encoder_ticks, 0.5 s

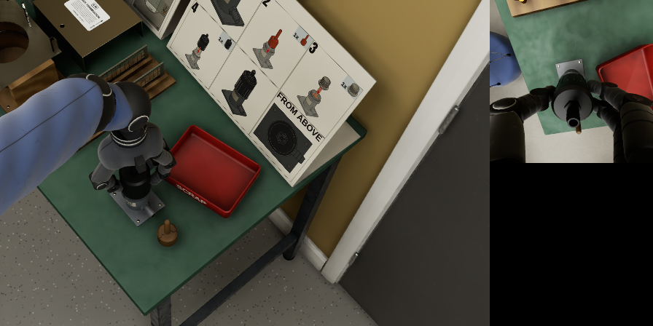R joints 133 -13 -145 86 -24 45 -172, 801 177 110, 0 0 -100, 99 12 0, 45, tips 0 -34 176, 15 33 178, -15 34 178. Torso joints 561. Base. Camera 701 -387 1376, 22 38 -90, 94 -34 8
3558,1900,393,3029,1772,2559,93,45,0,-34,176,15,33,178,-15,34,178,561,0,0,2048

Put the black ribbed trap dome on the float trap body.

3546,1911,412,3027,1737,2549,181,31,0,-11,169,15,16,173,-15,14,172,561,0,0,2048
